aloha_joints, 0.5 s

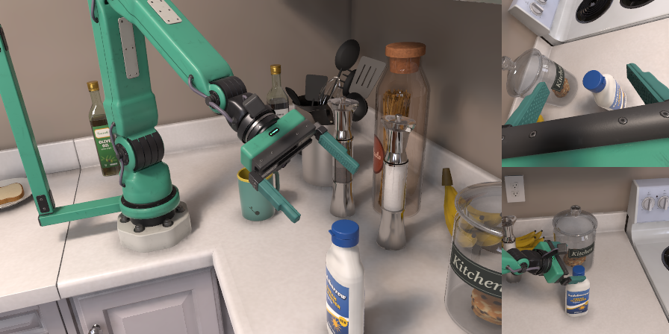R joints -31 -2 129 -5 -158, 422 257 268, 73 45 -52, 32 -89 -32, 110. Camera 967 34 578, -89 20 -42, 25 97 -8
[-0.546, -0.039, 2.246, -0.094, -2.761, 1.00]

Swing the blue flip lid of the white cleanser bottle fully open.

[-0.551, 0.002, 2.234, -0.119, -2.757, 1.00]
